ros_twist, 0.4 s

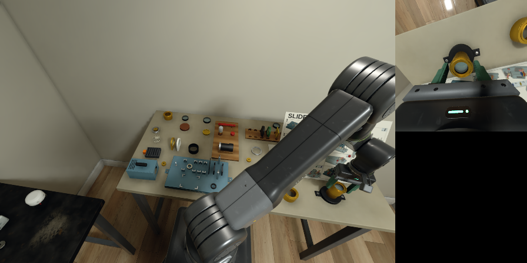R 362 -497 72, 0 0 -100, 16 99 0, 61. Base. Camera -88 11 751, 70 12 -70, 17 -99 0

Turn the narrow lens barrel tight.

twist: {linear: {x: 0.000, y: 0.000, z: -0.001}, angular: {x: -0.01, y: 0.00, z: -0.24}}
gripper: {position: 0.023}
cmd_vel: {linear: {x: 0.000, y: 0.000}, angular: {z: 0.000}}
